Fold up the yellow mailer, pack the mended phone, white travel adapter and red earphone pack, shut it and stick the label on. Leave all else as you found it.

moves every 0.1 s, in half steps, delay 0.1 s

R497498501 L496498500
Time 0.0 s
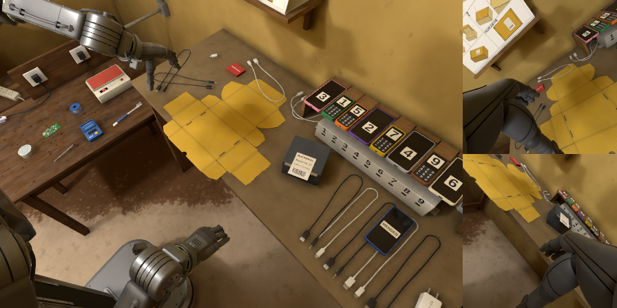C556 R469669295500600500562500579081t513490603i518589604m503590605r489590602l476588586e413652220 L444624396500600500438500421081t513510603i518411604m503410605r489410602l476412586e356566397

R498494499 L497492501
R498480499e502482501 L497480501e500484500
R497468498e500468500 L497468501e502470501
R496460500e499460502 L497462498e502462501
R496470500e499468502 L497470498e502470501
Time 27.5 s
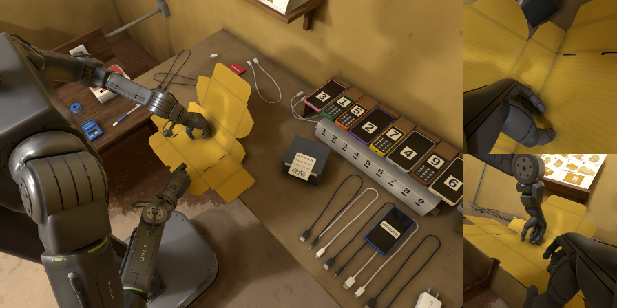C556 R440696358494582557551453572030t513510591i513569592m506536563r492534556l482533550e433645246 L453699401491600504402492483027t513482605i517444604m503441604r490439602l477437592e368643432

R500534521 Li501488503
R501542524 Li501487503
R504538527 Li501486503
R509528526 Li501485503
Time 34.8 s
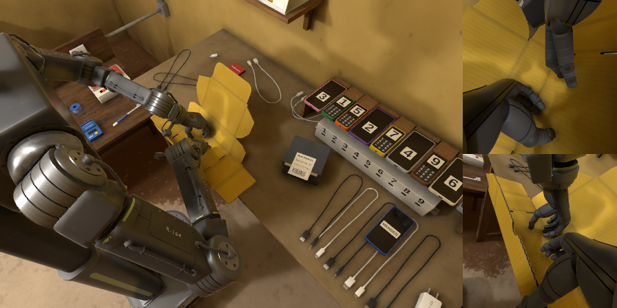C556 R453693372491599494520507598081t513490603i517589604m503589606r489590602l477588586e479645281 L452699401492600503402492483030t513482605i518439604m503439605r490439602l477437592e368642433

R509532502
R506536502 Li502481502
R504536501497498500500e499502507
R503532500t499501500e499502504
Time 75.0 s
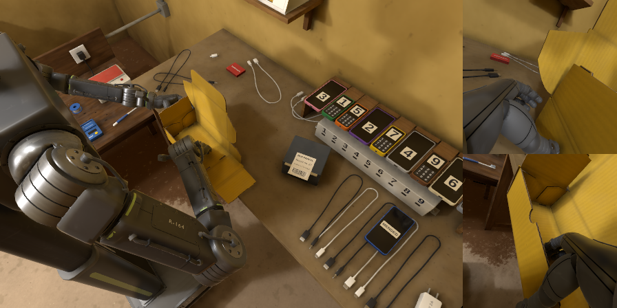C556 R454697372497599487512513598081t513493603i517589604m503589605r489590602l477588586e481644284 L440689421566542438432501427062t510498604i517423606m503423605r490423602l477422591e329640424

L517500489497498500500t517510499
Rm509512499 L520500488497504500500
L524500486498516499500
Rm508513498 L526500485498530499500
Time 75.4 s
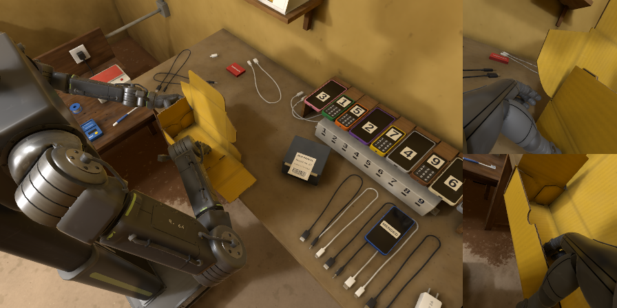C556 R454697372497599487512513598081t513493603i517589604m505588606r489590602l477588586e481644284 L441689421565542437430500428076t509506604i517417606m503418605r489417602l477420590e330640425

Rm508514498 L527502483499540502500
Rm507514498 L527502483499544502500t519497501
Rm507515498 L522502487499534502500t518495501
L513500490499520502500t518493502
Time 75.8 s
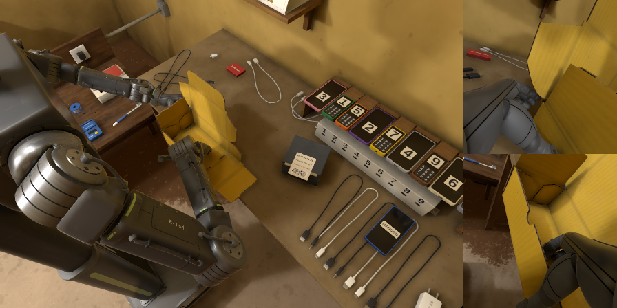C556 R454697372497599487512513598081t513493603i517589604m505588605r489590602l477588586e481644284 L443690418549541423416501446081t511512602i517417606m503418605r489417602l477419589e340635435

Rm506515498 Lt516491502
Lt516490502
Lt513490502
Rm505515498 Lt504489503i500502500m500501500
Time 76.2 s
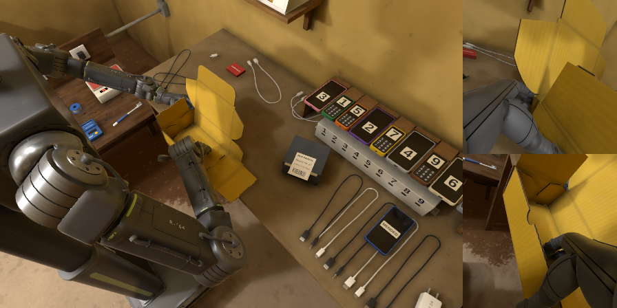C556 R454697371497599487512513598081t513493603i517589604m505588605r489590602l477588586e481644284 L443690418544541420412501452080t513510603i517417606m503418605r489417602l477419589e342635436

Lt501484503i500505501m500503500
Lt501481503i500506501m500504500
Rm505515498
Rt501500500m505515498 Lt504476503i500507501m500504500r500506500l500503501
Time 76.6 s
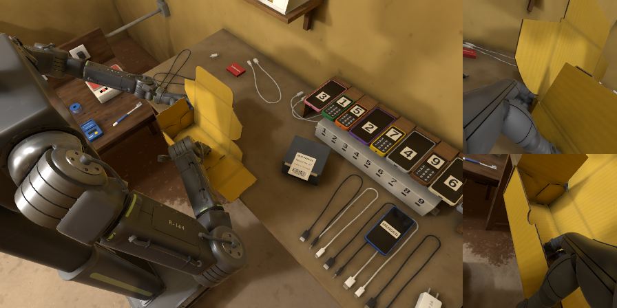C556 R454697371497599487512513598081t513493603i517589604m504589605r489590602l477588586e481644285 L443689417544541420412500452073t509507604i517421606m503421605r489417602l477418589e342634436

Rm505515498 L505502497t505463500i500514501m500507500
L501502496t505456498i500517501m500508500
Rm505515498 L500504494t506457496i500516499m500507499
Rm505515498 L502504491t508462494i500514498m500505499r500503500l499500500
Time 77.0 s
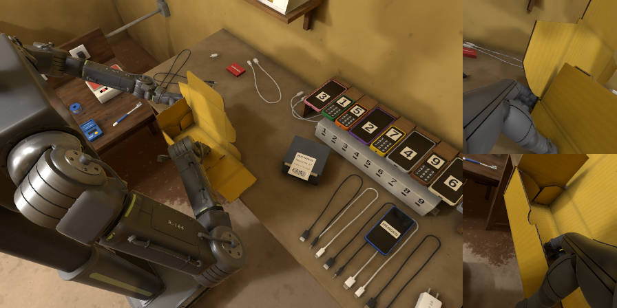C556 R454697371497599487512513598081t513493603i517589604m504589605r489590602l477588586e481644285 L442689418543541420412500453051t504492605i517428607m504429605r490423602l478424591e341634437

L506504487498494499500t509467493i500514498m500504499r500504500l499501500
L507502485498492499500t510470492i500516497m500506499r500506500l499503500
L510502482498490499500t511471491i499521496m500513498r500509500l500507500
Lt511480496i499516497m500511499r500512500l500509499
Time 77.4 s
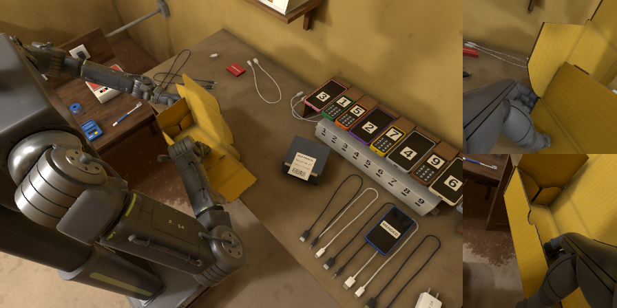C556 R454697372497599487512513598081t514493603i517589604m503588605r489590602l477588586e481644285 L441689417544541420413499452042t502485604i518430606m504430605r490428602l477429593e340633436

Rt499500500 Lt511487498i500512498m500509499r500510500l500508499
L513504485t511491500i500508499m500506500r500502500
Lt511493501i500506500r500502499
Lt511495501i500504500m500504500
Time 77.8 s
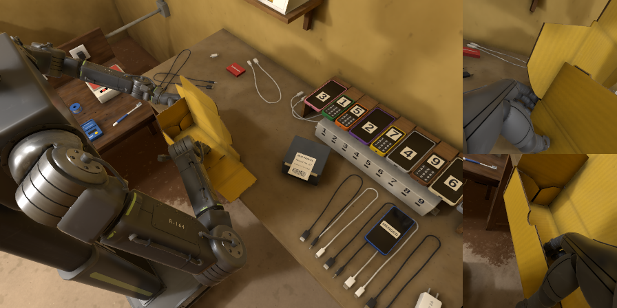C556 R454697372497599487511514598081t513493603i517589604m503588605r489590602l477588586e481644284 L442689418545542421413499450042t502487603i518432605m503433605r489434602l477438592e340634436

Lt511496501i500504500m500503500r500501500
L511504483498496499500t511497502i500503500
Lt511498502
hold
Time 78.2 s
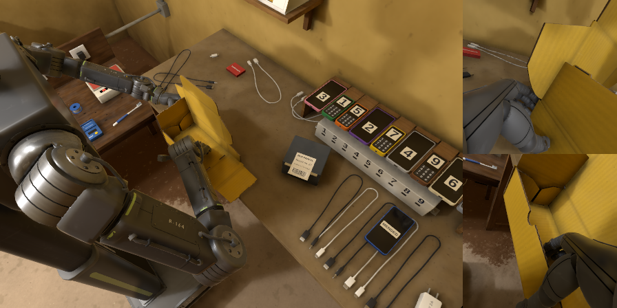C556 R454697372497599487511514598081t513493603i517589604m503588605r489590602l477588586e481644284 L442689418546542421414500450042t502488603i518432606m503433606r489434602l477438592e340634436

L510504482t511498501
Rm505516498 Li500502499
Lt511499501
L510504485498490499500t510500502i500501500m500501500r500499500l499498500
L510502488498484499500t509505502i500496500m500495500r500494500l500494500
L506502490498474499500t509509502i500492500m500491500r500490500l500488499
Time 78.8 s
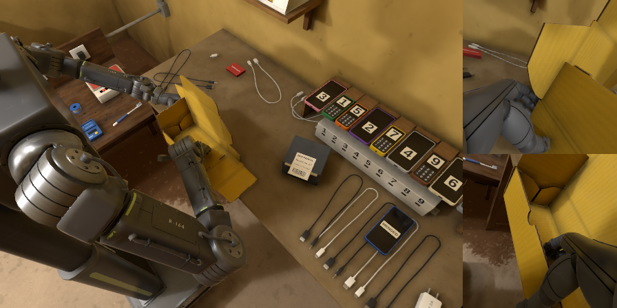C556 R454697372497599487511514598081t513493603i517589604m503588605r489590602l477588586e481644284 L442689418547542423415500448044t502488603i518431605m503432606r489432603l477435592e339634435

L504502493498464499500t509510502i500491500m500490500r500490500l500487499
L501504493497458497500t511511502
L498504493497456497500t514511501i500498500l500496499
L499504492498464499500t517512501l500498499
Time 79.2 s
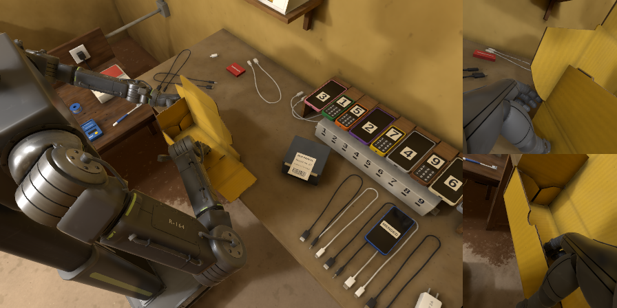C556 R454697372497599487511514598081t513493603i517589604m503588605r489590602l477588586e481644284 L442689419559542431424500435056t500492603i518423605m503423606r489423603l477423591e335636431

L501504490t519513501
L506502490498486499500t521514501l500499500
Lt524514500l500501501
Rm504514499 Lt526511499l500501500
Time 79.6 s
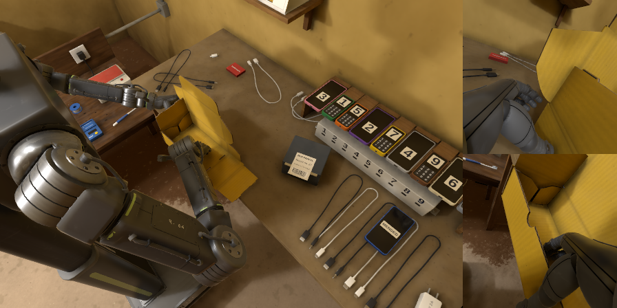C556 R454698372497599487511514598081t513493603i517589604m504590604r489590602l477588586e481644284 L440689419566542438431501427063t503498604i518423605m503423606r489422603l477421590e330640425

Lt527507499
Rm503510500 Lt526502499l500499500
Rm503506501 Lt524498499
Rt500499500m503501502 Lt520495499
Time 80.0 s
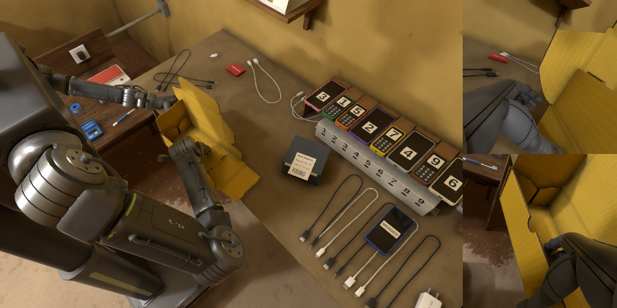C556 R454698372497599487511513598081t513493603i517589604m503603601r489590602l477588586e481644284 L441689419567542438432501427072t517508603i518423605m503423606r489422603l477421590e329641424

Rt500497501m503494504 L506500490501490498500t503492501i500505500m500504500r500503500l500506502
Rm503490506 L495496481511480496500t494486501r500504500l500504501
Rt500498500i501500500m503487507 L482494472521470494500t491485501i500505500m500505500l500503501
Rm502483507 L474494465529462493500t493492501i500504500m500505500r500504500l500503500
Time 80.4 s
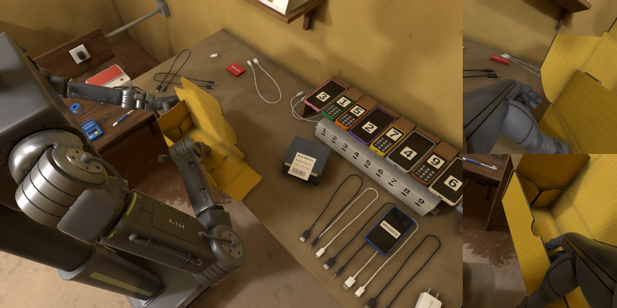C556 R454698372497599487511513599081t513490603i517589604m504607601r489590602l477588586e480644284 L439688417571542443436505423059t515499604i518428605m503426606r489426603l477425592e326643418

Ri502500500m502480507 L472494468535460493500t498493500r500504500
Rm502477507 L475494474538468492500t501494500i500504500m500502499
Rm502474507 L481494479540480489500t502501500i500501500
Rm502471507 L490492484542496488500
